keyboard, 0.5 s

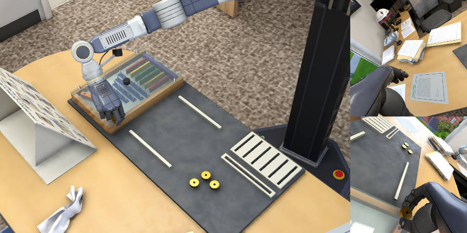R -238 1118 969, 1 100 0, 57 0 -82, 19, tips 16 29 124, 25 63 126, 7 64 126, -10 40 59, -21 40 53. L 496 776 638, 0 100 0, 58 0 82, 96, tips 15 12 123, 21 -106 124, 4 -106 125, -13 -107 122, -28 -104 102. Base. Camera 1189, -3 76 65, 100 4 0

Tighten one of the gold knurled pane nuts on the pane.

R> f1 e11 x16 thumb 0 2 -1 index 0 -1 0 middle -1 -2 -1 ring 0 1 -2 little 0 1 -1
